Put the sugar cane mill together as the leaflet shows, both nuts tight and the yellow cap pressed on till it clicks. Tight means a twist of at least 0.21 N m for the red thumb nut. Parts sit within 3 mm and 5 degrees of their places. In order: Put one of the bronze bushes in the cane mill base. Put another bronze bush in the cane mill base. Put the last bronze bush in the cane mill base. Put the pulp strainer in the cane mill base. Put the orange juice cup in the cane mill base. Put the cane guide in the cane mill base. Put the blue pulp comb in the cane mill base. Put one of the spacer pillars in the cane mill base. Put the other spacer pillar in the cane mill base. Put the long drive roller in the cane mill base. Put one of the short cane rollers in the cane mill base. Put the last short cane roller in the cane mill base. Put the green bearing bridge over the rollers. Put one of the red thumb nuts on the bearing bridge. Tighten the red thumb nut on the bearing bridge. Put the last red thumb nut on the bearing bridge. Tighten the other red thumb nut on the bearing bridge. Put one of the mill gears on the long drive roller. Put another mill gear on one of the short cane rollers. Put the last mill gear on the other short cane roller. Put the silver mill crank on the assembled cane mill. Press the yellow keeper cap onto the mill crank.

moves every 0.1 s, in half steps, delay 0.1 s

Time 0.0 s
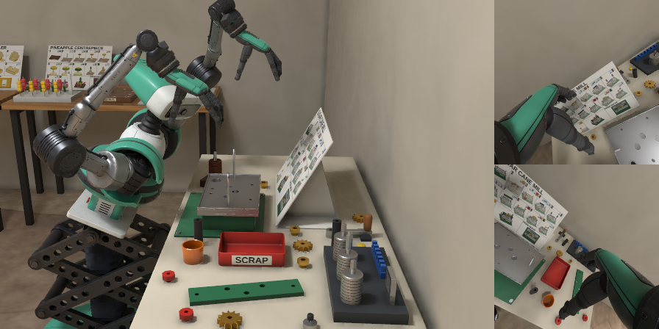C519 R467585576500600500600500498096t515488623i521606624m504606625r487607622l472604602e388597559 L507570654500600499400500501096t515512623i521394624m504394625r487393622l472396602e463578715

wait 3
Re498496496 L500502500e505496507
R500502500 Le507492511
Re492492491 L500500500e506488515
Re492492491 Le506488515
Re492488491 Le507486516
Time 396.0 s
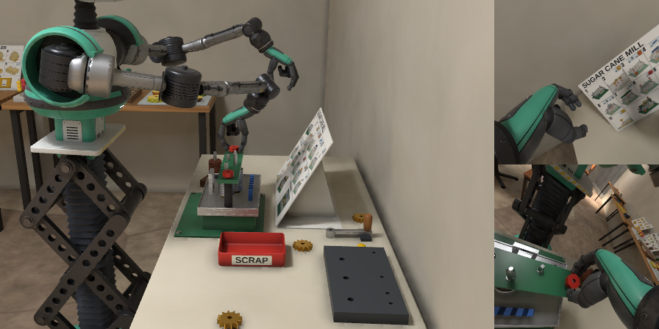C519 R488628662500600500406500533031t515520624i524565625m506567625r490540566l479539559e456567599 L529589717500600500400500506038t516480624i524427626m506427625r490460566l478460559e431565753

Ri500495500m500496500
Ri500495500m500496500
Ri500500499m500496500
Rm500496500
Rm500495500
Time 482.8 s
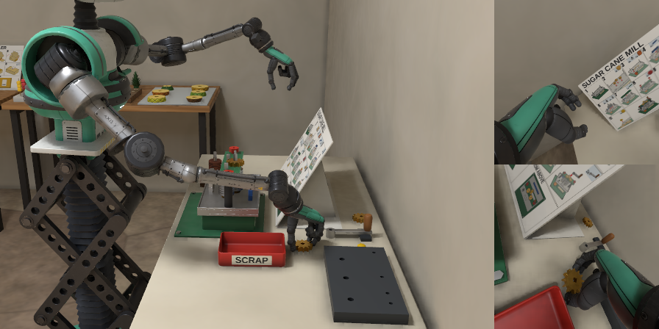C519 R536670580500600500580500561048t515514624i524578625m506577625r490540567l478539560e438601560 L529589717500600500400500506038t516480624i524427626m506427625r490460566l478460559e431565753

Rm500495500
Rm500495500
Rm500495500
Rt500505500i500498500m500499500r500500499
Rt501513499i500494500m500497499r500500497l501500498
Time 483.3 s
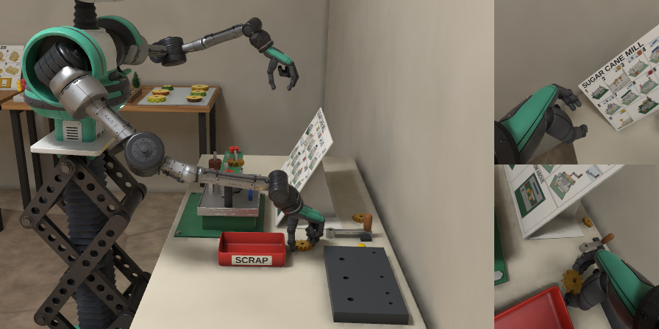C519 R536670580500600500579500561047t515513624i524579625m506572626r490540567l478539560e438601560 L529589717500600500400500506038t516480624i524427626m506427625r490460566l478460559e431565753

Rt501519498i499491499m500495498
Rt501517497m500493497r500500497l501500497
Rt501517497i499490498m500490497r500500497l501500497
Rr500500497
Rr500500497l501500498
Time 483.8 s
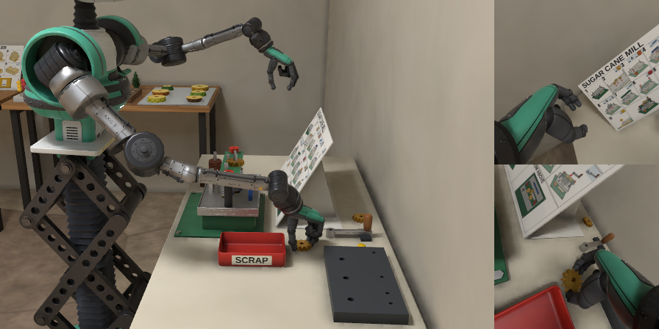C519 R536670580500600500580500561039t515519624i523574625m506571625r490540563l479539557e438601560 L529589717500600500400500507038t516480624i524427626m506427625r490460566l478460559e431565753

Rt501511498i500496499m499493498r500500497l500500498
Ri501496500l500500498
Rr500501497l500500498
R500484500l500501498
R500454500
R500418500t500513498i500495499m500493498r500501498
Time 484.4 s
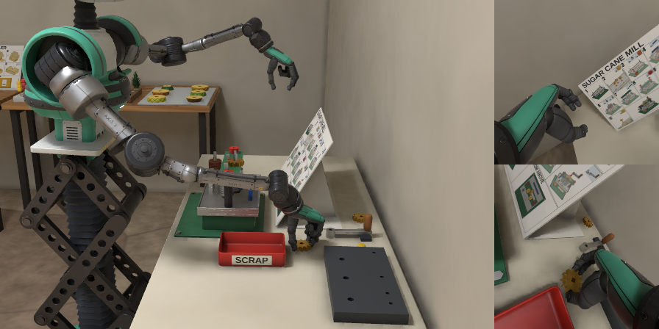C519 R536670580500600500579500561039t515518624i523574625m506570625r490541558l479540553e438601559 L529589717500600500400500506038t516480624i524427626m506427625r490460566l478460559e431565753

R498392499l500501499
R498380499500498500500t501515498i500494499m500492498r500501499
R500376500t501516497i500494499m499491497r499502499l500501499
R499374502t501517497i500493499
R499376502m499490497
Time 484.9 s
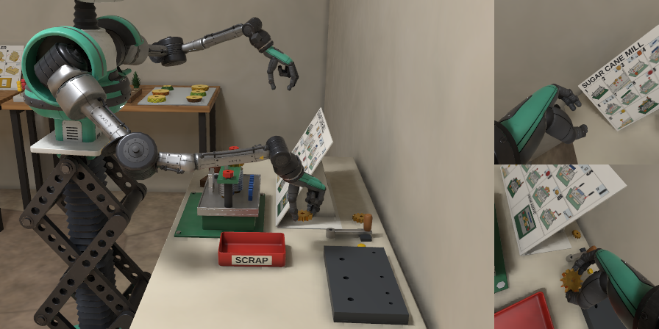C519 R536645580501600500579499561038t515518624i523573625m507570625r490542556l478541551e435598551 L529589717500600500400500506038t516480624i524427626m506427625r490460566l478460559e431565753

R495382506e515466479
R489394514502498501500
R476412529502496501500
R465432543500494500500
R451454560500494500500
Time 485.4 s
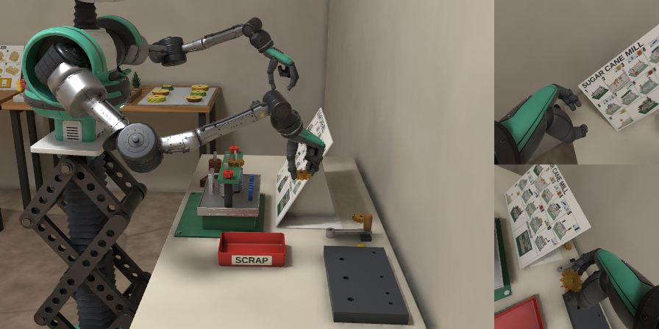C519 R534618583501600500579499562038t515518624i523573625m506570625r490543556l478542551e438592547 L529589717500600500400500506038t516480624i524427626m506427625r490460566l478460559e431565753

R438474576500492500500
R429488587502490501500
R424496590502490501500
R424500593502490501500
R423500594499490502500
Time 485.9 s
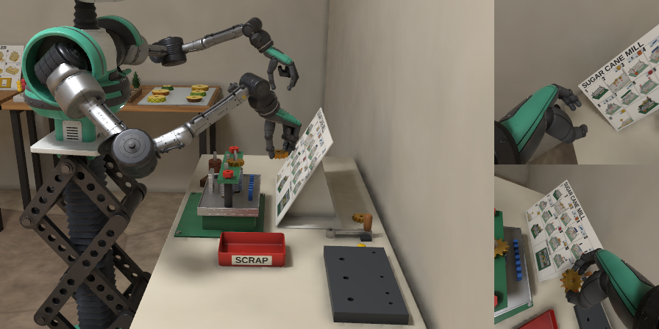C519 R519611601501600500574499567038t515518624i523573625m506570625r490543556l478542551e434596547 L529589717500600500400500506038t516480624i524427626m506427625r490460566l478460559e431565753

R423500594500490500500
R423500594502490501500
R423500594502490501500t502517497m499491497
R423498594500490500500
R424502593500490500500
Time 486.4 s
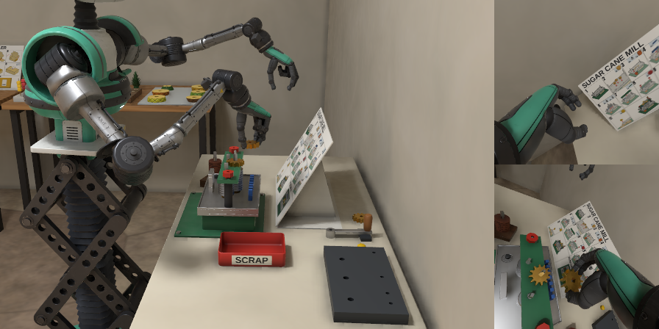C519 R500612625501600501568498573038t515518624i523573625m506570625r490543556l478542551e432602552 L529589717500600500400500506038t516480624i524427626m506427625r490460566l478460559e431565753

R428506588502490501500
R444520568502492501500
R471542536
R492550509
R500538497
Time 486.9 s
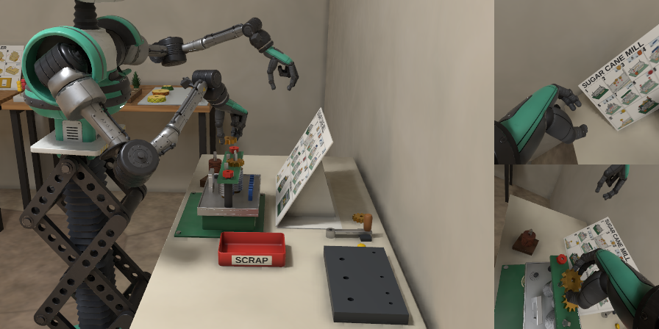C519 R485616644501600501563498577038t515518624i523573625m506570625r490543556l478542551e431607560 L529589717500600500400500506038t516480624i524427626m506427625r490460566l478460559e431565753

R498518499
R500506500
hold
hold
hold
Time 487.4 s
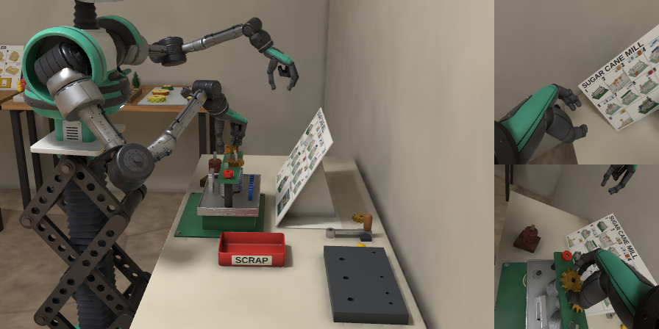C519 R485621644501600501563498577038t515518624i523573625m506570625r490543556l478542551e429608559 L529589717500600500400500506038t516480624i524427626m506427625r490460566l478460559e431565753

hold
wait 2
R501502498
R504506498500502503500
R504510498
R500508500
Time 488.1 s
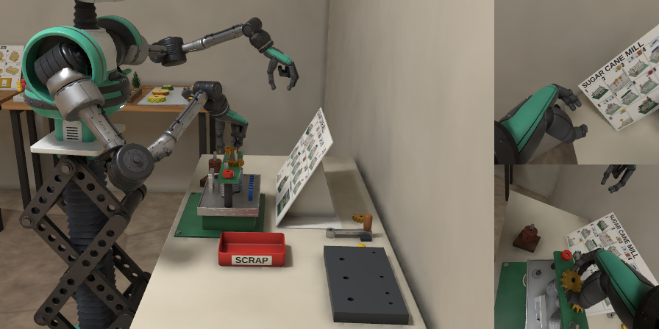C519 R486622643500600502564499577038t515518624i523573625m506570625r490543556l478542551e429608559 L529589717500600500400500506038t516480624i524427626m506427625r490460566l478460559e431565753

R500508500
R500504500
R500502500
hold
R497500500
R498500499
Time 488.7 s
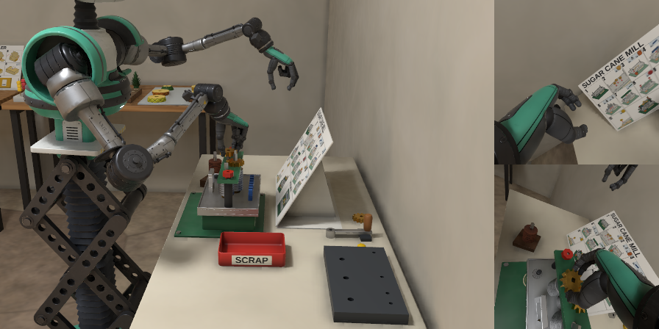C519 R486624644500600502564499577038t515518624i523573625m506570625r490543556l478542551e428609559 L529589717500600500400500506038t516480624i524427626m506427625r490460566l478460559e431565753

hold
R500500497
R500502500
R500504500
hold
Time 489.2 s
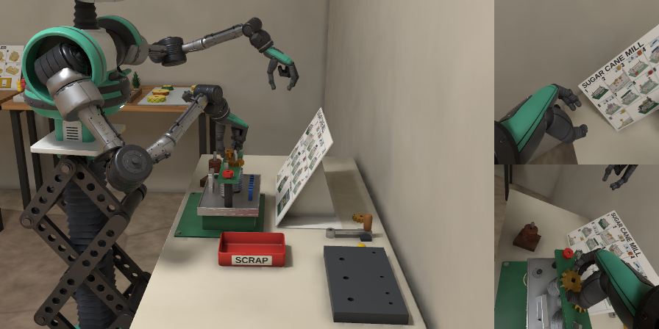C519 R486625643500600502564499577038t515518624i523573625m506570625r490543556l478542551e428609558 L529589717500600500400500506038t516480624i524427626m506427625r490460566l478460559e431565753

hold
hold
R500508500
R500516500500498500500
R500518500
R500512500
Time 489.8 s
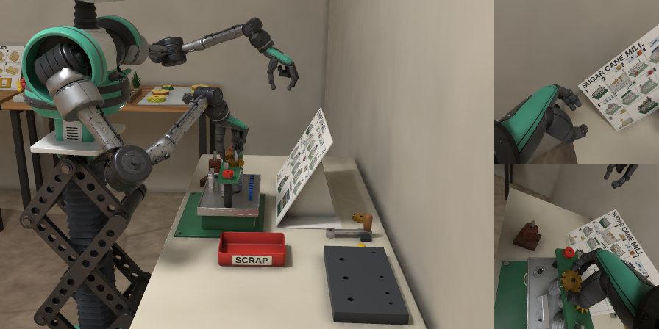C519 R486627643500600502564499577038t515518624i523573625m506570625r490543556l478542551e427609558 L529589717500600500400500506038t516480624i524427626m506427625r490460566l478460559e431565753

R500506500
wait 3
R498500499t500510499i500496500m500495499
Rt500501500i500499500m500499500
Rt500499500i500501500m500501500
Rt500498500i500501500m500502500
Rt500498500i500502500m500502500
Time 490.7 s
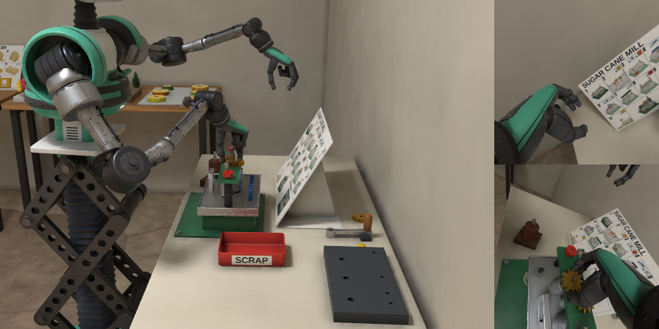C519 R486629643500600502563499577042t515516625i523575626m507572626r490543556l478542551e426610558 L529589717500600500400500506038t516480624i524427626m506427625r490460566l478460559e431565753

Rt500497500i500503500m500502500
Rt500492500i500509500m500511500r500499502l500499501
Rt500492500r500498506l501498505
Rt500496500i500505500r500499504l500499504
Rr501497504l501498504
Rr501498504l501499504
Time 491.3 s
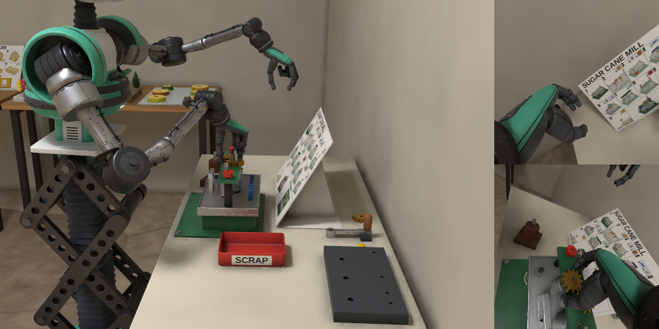C519 R485629643500600502563499577059t515509625i523583626m507583626r490541560l478540555e426610558 L529589717500600500400500506038t516480624i524427626m506427625r490460566l478460559e431565753

Rt500501500l501499504
Rr500500502
Rr499500502
R500494500l500500501
R500480500r500501501
R500462500r500501501
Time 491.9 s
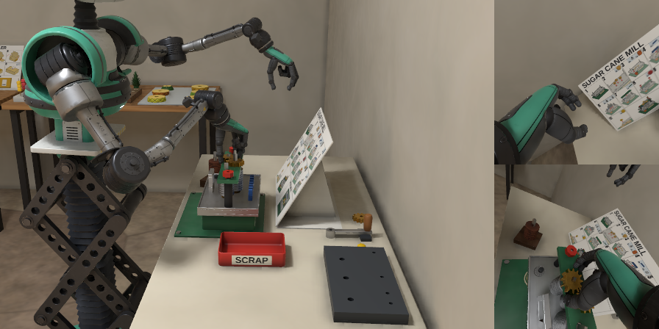C519 R485629643500600502563499577058t515510625i523583626m507583626r490539565l479539559e427610558 L529589717500600500400500506038t516480624i524427626m506427625r490460566l478460559e431565753

R500448500
R500450500
R500470500
hold
hold
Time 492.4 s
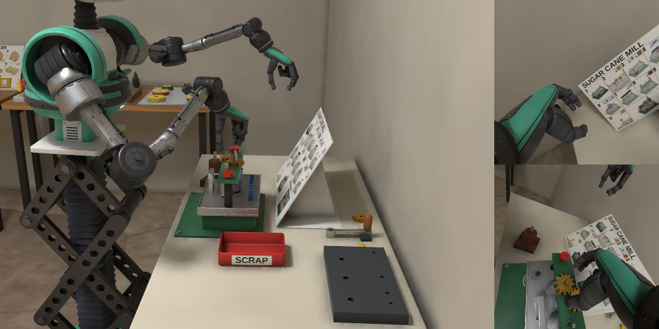C519 R486619643500600502563499577058t515510625i523583626m507583626r490540566l479539560e430607559 L529589717500600500400500506038t516480624i524427626m506427625r490460566l478460559e431565753

hold
R501488457498500499500t500495500i500505500m500505500
R503476412497502497500t500494500i500506500m500506500
R505468383t500495500
R505468380498500499500
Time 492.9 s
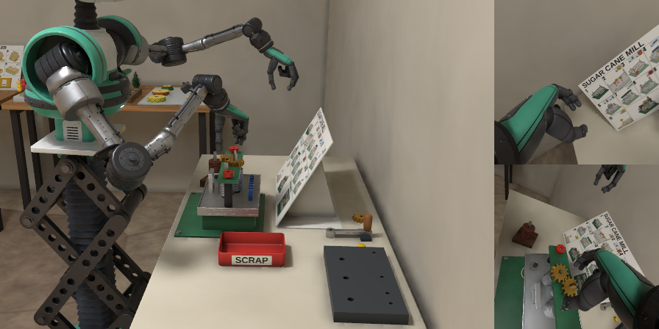C519 R486616633501600500564499577067t515506625i523588626m507588626r490540566l479539560e429606554 L529589717500600500400500506038t516480624i524427626m506427625r490460566l478460559e431565753

R507470381497500497500
R505470383
R504470384497502497500
R504470384497502497500
R505470383
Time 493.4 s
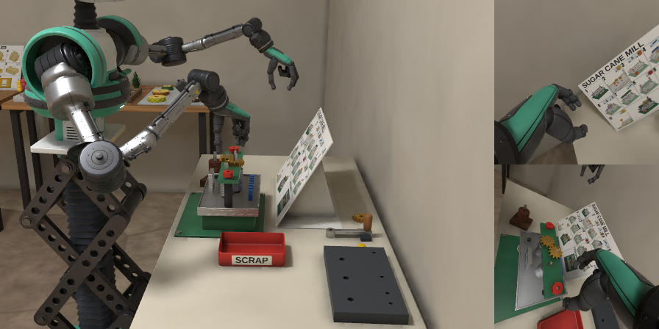C519 R487608604504600499565498576070t515504625i523589626m507589626r490540566l479539560e419600535 L529589717500600500400500506038t516480624i524427626m506427625r490460566l478460559e431565753

R507468384496500499500
R507468384496502499500
R506470386497502497500
R506470386e460470467
R506470386497500497500e465474474
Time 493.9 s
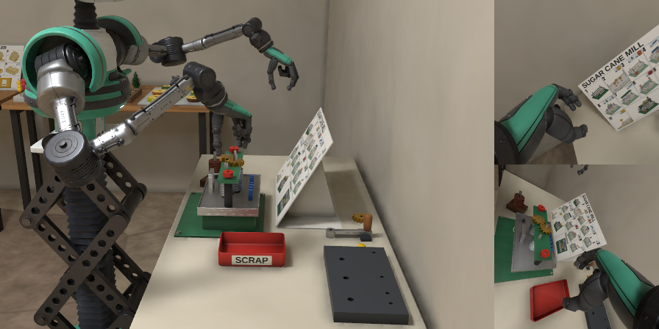C519 R489601575506600497565499576070t515504625i523589626m507589626r490540566l479539560e407590522 L529589717500600500400500507038t516480624i524427626m506427625r490460566l478460559e431565753

R506468386496502499500
R506470386496502499500
R506470386497502497500
R506470386
R506468386497502497500
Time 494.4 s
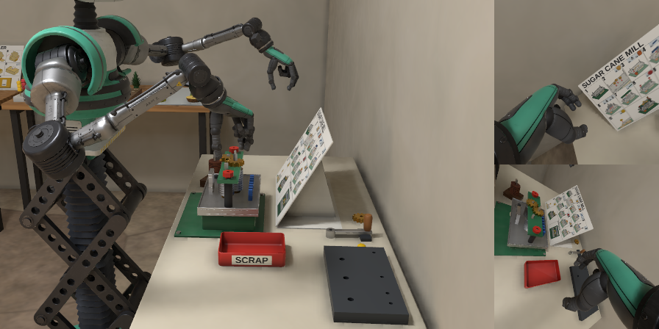C519 R490594546508600495566499575070t515504625i523589626m507589626r490540566l479539560e400584516 L529589717500600500400500506038t516480624i524427626m506427625r490460566l478460559e431565753

R506468386
R506470386497502497500
R506470386495502496500
R506470386
R506468386
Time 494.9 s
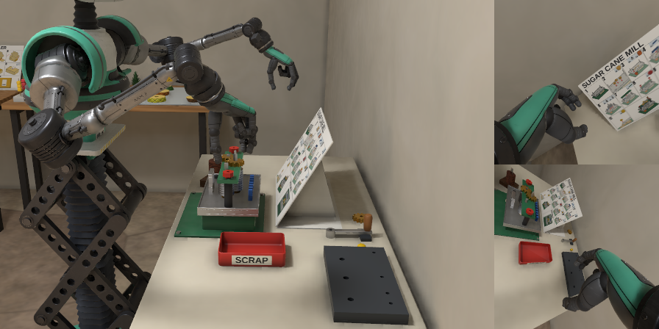C519 R491586517510599493567499574070t515504625i523589626m507589626r490540566l479539560e400577514 L529589717500600500400500506038t516480624i524427626m506427625r490460566l478460559e431565753

R506470386496502499500
R507470384495502496500
R507470384495502496500
R506472389495502496500
R505476411
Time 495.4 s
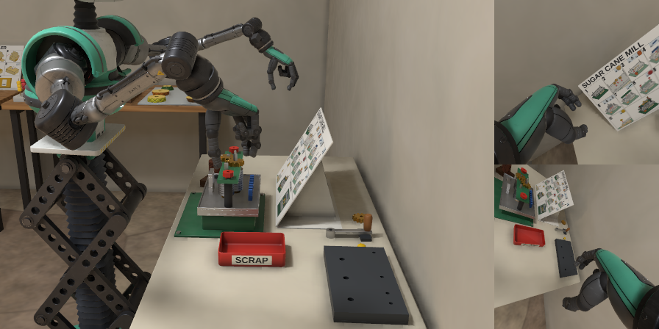C519 R492579488512599491568499573070t515504625i523589626m507589626r490540566l479539560e409567513 L529589717500600500400500506038t516480624i524427626m506427625r490460566l478460559e431565753

R505484434
R505486450
R506486451496502499500
R505488463
R502492481
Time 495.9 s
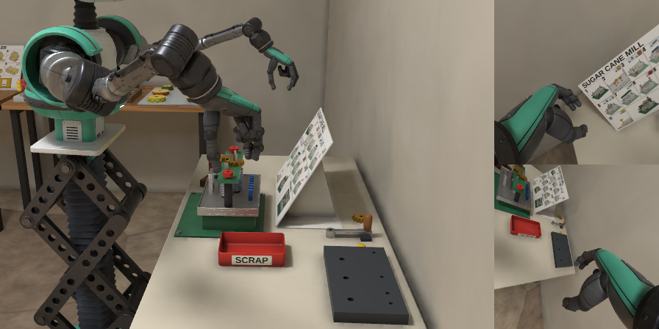C519 R493575472513599490569499573070t515504625i523589626m507589626r490540566l479539560e422552517 L529589717500600500400500506038t516480624i524427626m506427625r490460566l478460559e431565753

R501496493
hold
hold
R502500501
B499499504
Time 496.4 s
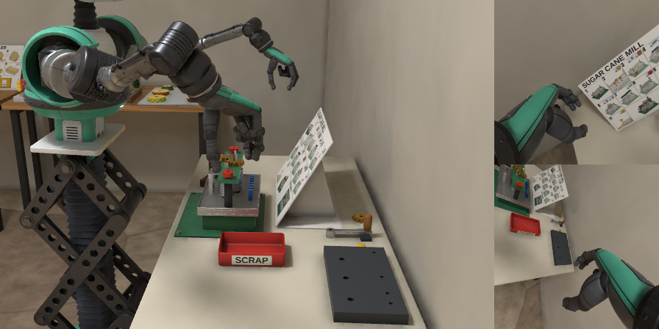C519 R493574470513599488569500573070t515504625i523589626m507589626r490540566l479539560e424546519 L529589717500600500400500506038t516480624i524427626m506427625r490460566l478460559e431565753

B498496513
R500498500500498500500 B496491525
B494487536
B492484546
B491481555
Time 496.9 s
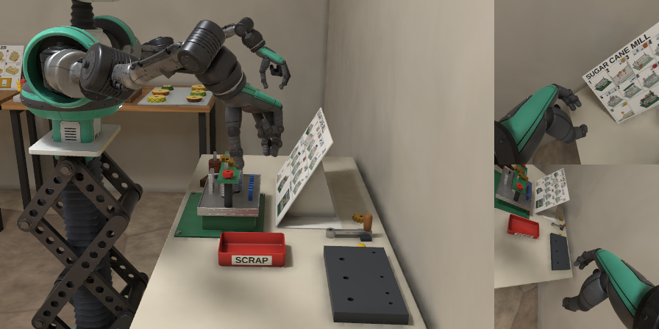C519 R504574476514599489562500578070t515504625i523589626m507589626r490540566l479539560e430545519 L521589724500600500400500499038t516480624i524427626m506427625r490460566l478460559e423565753

B491478564
B490476572
B489474578
B487472582
B487470585
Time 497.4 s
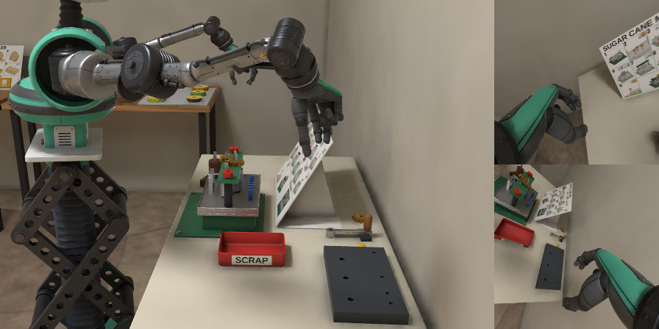C519 R533574497515599493542500591070t515504625i523589626m507589626r490540566l479539560e451545522 L491589743500600500403500475038t516480624i524427626m506427625r490460566l478460559e391565748

B487470587
B487470588
B488470586
B488471583
B489473578
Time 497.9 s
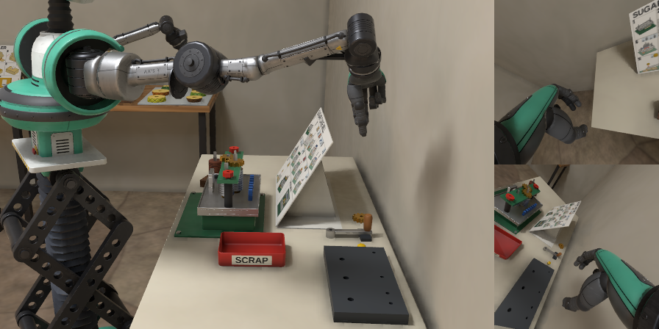C519 R561574532517599498514500599070t515504625i523589626m507589626r490540566l479539560e476545532 L449589754500600500415500448038t516480624i524427626m506427625r490460566l478460559e352565730

B489476573
B490478565
B491481556
B492484547
B494487537
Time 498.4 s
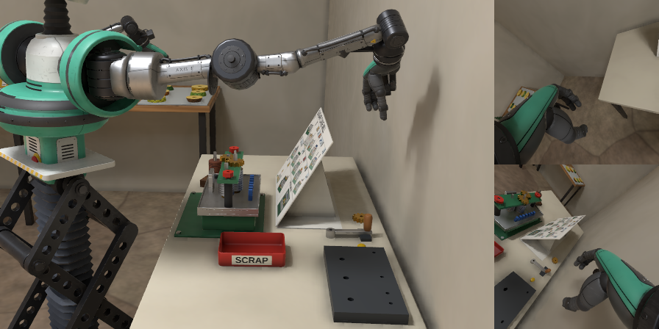C519 R576574564517599502491500600070t515504625i523589626m507589626r490540566l479539560e493545545 L416589755500600500429500430038t516480624i524427626m506427625r490460566l478460559e325565707

B496491526
B498495514
hold
hold
hold
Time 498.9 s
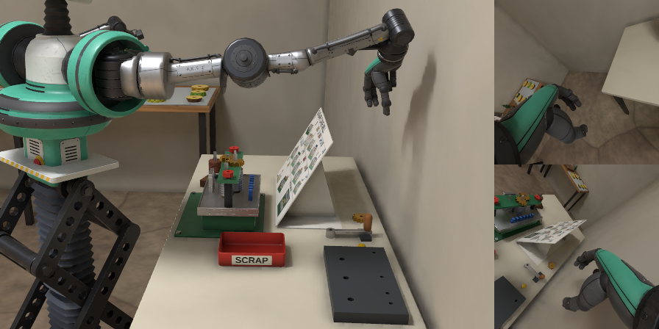C519 R579574573517599503484500599070t515504625i523589626m507589626r490540566l479539560e498545550 L406589753500600500434500425038t516480624i524427626m506427625r490460566l478460559e318565698

hold
hold
hold
R500506500 L500506500e500508500
R499516502e502522501 L499516502e504526501
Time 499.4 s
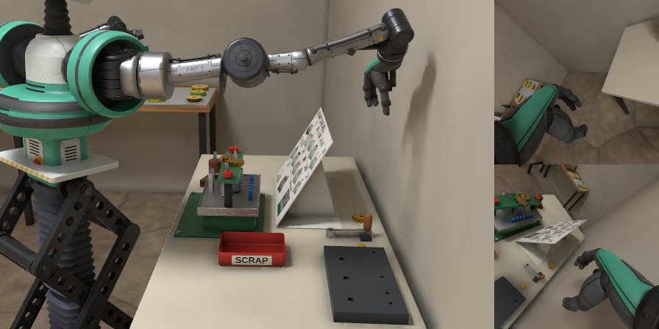C519 R578574573517599503484500599070t515504625i523589626m507589626r490540566l479539560e498545550 L406589753500600500434500425038t516480624i524427626m506427625r490460566l478460559e318565699

R499528502e504540501 L500530500e506542502
R500536503e506554499 L500540500e505550504
R502548501e505568497 L502550501e503556503
R500552500e507570495 L502552501e503554503
R500540500500500500500e505556497 L500540500e502544504
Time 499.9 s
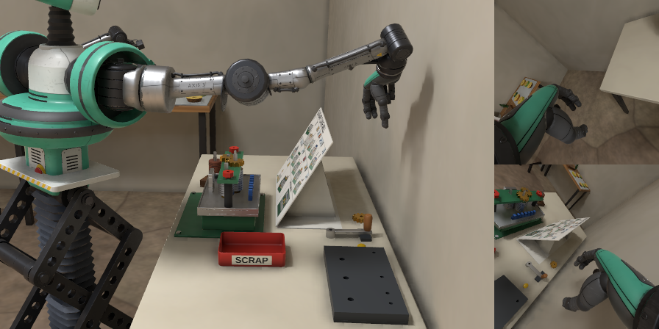C519 R579583574517599503484500599070t515504625i523589626m507589626r490540566l479539560e499556550 L406599754500600500434500425038t516480624i524427626m506427625r490460566l478460559e318574699

R498540499e506552499 L500538500499500502500e501544506
R498538499e506552499 L498538499e502546507
R500538500e506554499 L500540500e502548507
R500540500499500502500e506556499 L500540500e501550506
R500546500e507562501 L500544500e501552506
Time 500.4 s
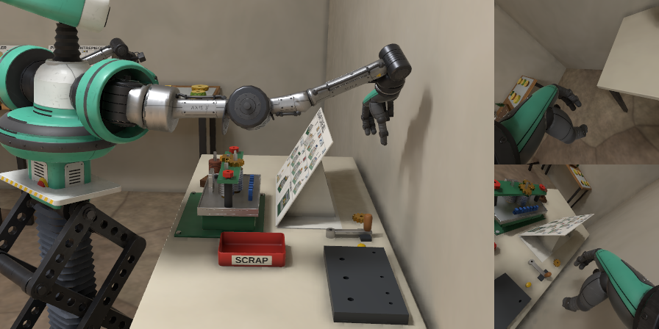C519 R579594574517599502484500599070t515504625i523589626m507589626r490540566l479539560e500570549 L406609754499600499433499425038t516480624i524427626m506427625r490460566l478460559e319586700

R500548500e507566501 L500546500e501554506
R500548500e506566499 L499548502e501554506
R500544500e507562498 L499546502e501552506
R500544500e507562498 L500546500e499552507
R500546500e507566501 L500546500e499554507
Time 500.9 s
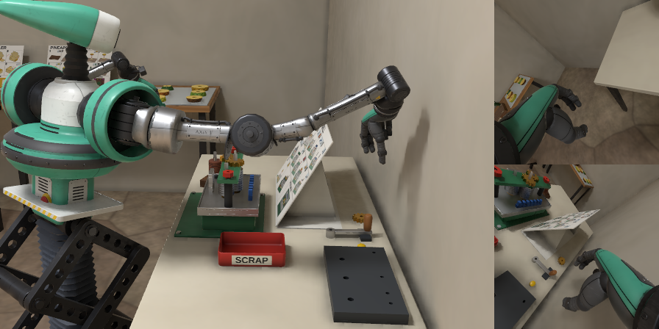C519 R579606574516599502484501599070t515504625i523589626m507589626r490540566l479539560e502586549 L407621754499600499433499425038t516480624i524427626m506427625r490460566l478460559e319599701

R500550500e507570501 L500550500e499556507
R500548500e509568502 L500548500e499556507
R498550499e507568501 L500550500e499558507
R498544499e507564501 L500544500e501554508
R498544499e507564501 L498544499e499554507
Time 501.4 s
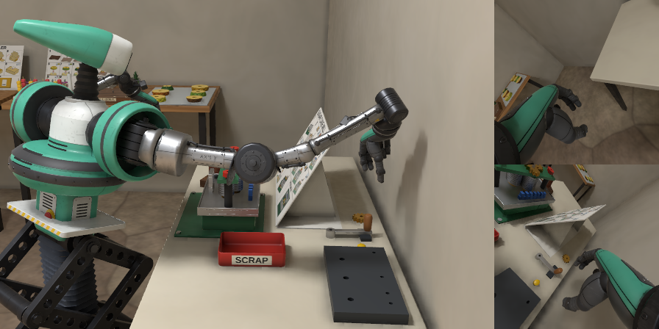C519 R579618574516599502484500599070t515504625i523589626m507589626r490540566l479539560e504602549 L407633754499600500434499425038t516480624i524427626m506427625r490460566l478460559e319613703

R498542499e509562502 L498542499e499554507
R498544499500500500500e509562502 L498542499e499554507
R498536499e509558502 L498536499e501552508
R498526499e511550506 L498526499e502550510
R498514499501500498500e507532504 L498512499501500498500e504536508
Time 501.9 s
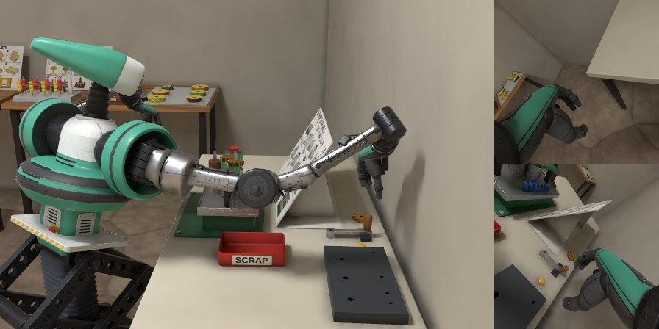C519 R579628574516599502484500599070t515504625i523589626m507589626r490540566l479539560e506618549 L406643754499600500433499425038t516480624i524427626m506427625r490460566l478460559e318626705

R498502499e503514503 L498500499e503518503
Le500502500
hold
hold
hold
